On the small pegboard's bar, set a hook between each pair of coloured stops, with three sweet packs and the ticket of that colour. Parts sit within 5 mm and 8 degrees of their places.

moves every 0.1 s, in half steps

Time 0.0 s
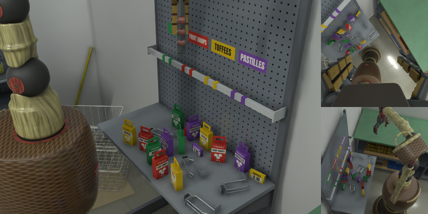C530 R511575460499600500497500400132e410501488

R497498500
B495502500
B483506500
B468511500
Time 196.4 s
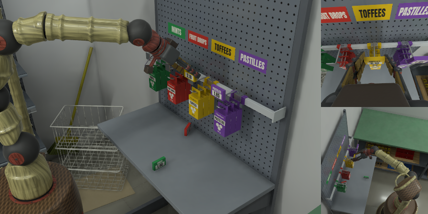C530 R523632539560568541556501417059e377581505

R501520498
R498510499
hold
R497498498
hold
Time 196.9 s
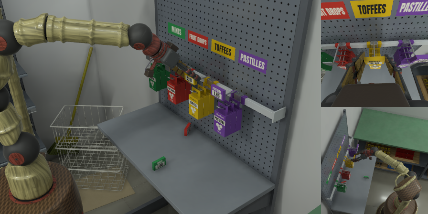C530 R523634539560568541556501417059e377581505

R498498499500500500512
hold
hold
hold
hold
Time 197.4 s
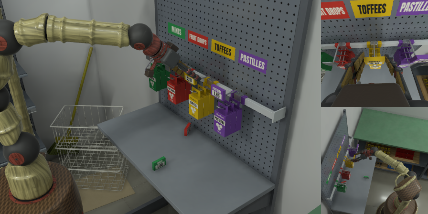C530 R523634539560569541556501417066e377581505

R498496496
hold
hold
R495494496
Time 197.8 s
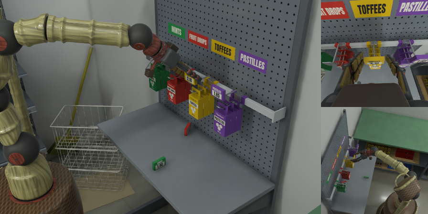C530 R523634539560568541556501417071e377581505

R488486493
R478474486
R473468482
R470472483500500500460
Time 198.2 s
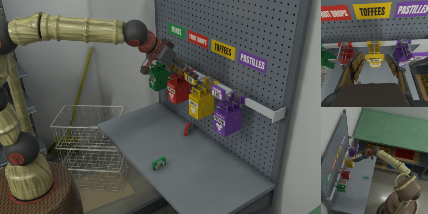C530 R519630537560568541556501417071e373581504

R464484485498498499460
R453498489498496499460
R448516496498492499500
R453532502500490497500
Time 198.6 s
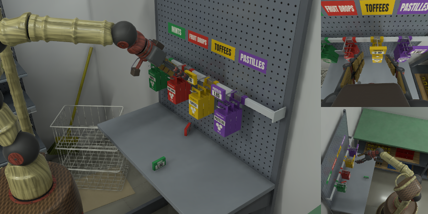C530 R510631535560568543559499419065e365580504

R462558514501488498460
R469580524501486498466
R476598532501484498500
R481604535502484497500
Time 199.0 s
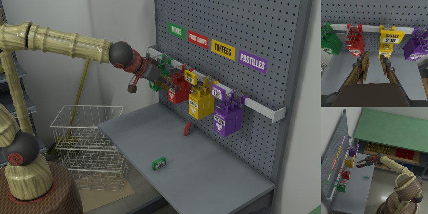C530 R505649541556566549567499425031e363583504

R484604538502484497500
R485604539502484497500
R491604541502484497500
R496604542502484497500
